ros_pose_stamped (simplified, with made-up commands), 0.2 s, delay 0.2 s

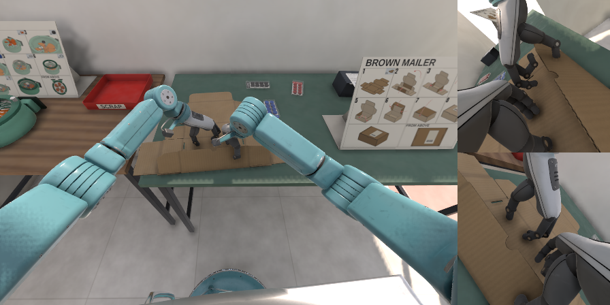R 540 -50 28, -15 -4 -99, 96 24 -15, 41, tips 16 8 116, 15 85 116, 6 44 74. L 598 39 17, 1 0 -100, -19 98 0, 43, tips 15 -17 124, 21 -73 125, 4 -75 125. Base. Camera 162 -7 511, 60 -6 -79, -9 -100 0
right_pose: {position: {x: 0.5405, y: -0.0500, z: 0.0280}, orientation: {x: -0.614, y: -0.785, z: 0.062, w: 0.044}}
right_gripper: {position: 0.0414}
right_thumb: {thumb_x: 0.0156, thumb_y: 0.0076, thumb_z: 0.1157}
right_index: {index_x: 0.0153, index_y: 0.0845, index_z: 0.1164}
right_middle: {middle_x: 0.0062, middle_y: 0.0436, middle_z: 0.0744}
left_pose: {position: {x: 0.5984, y: 0.0395, z: 0.0173}, orientation: {x: -0.095, y: 0.996, z: 0.001, w: 0.003}}
left_gripper: {position: 0.0427}
left_thumb: {thumb_x: 0.0152, thumb_y: -0.0165, thumb_z: 0.1245}
left_index: {index_x: 0.0214, index_y: -0.0733, index_z: 0.1250}
left_middle: {middle_x: 0.0043, middle_y: -0.0752, middle_z: 0.1250}
base: {forward: 0.0000, left: 0.0000, turn_left: 0.000}

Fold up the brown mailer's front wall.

right_pose: {position: {x: 0.5318, y: -0.0517, z: 0.0093}, orientation: {x: -0.614, y: -0.772, z: 0.128, w: 0.101}}
right_gripper: {position: 0.0382}
right_thumb: {thumb_x: 0.0145, thumb_y: 0.0104, thumb_z: 0.1155}
right_index: {index_x: 0.0154, index_y: 0.0839, index_z: 0.1164}
right_middle: {middle_x: 0.0062, middle_y: 0.0435, middle_z: 0.0743}
left_pose: {position: {x: 0.5974, y: 0.0417, z: -0.0020}, orientation: {x: -0.096, y: 0.995, z: -0.002, w: 0.000}}
left_gripper: {position: 0.0396}
left_thumb: {thumb_x: 0.0153, thumb_y: -0.0228, thumb_z: 0.1247}
left_index: {index_x: 0.0209, index_y: -0.0791, index_z: 0.1258}
left_middle: {middle_x: 0.0043, middle_y: -0.0755, middle_z: 0.1258}
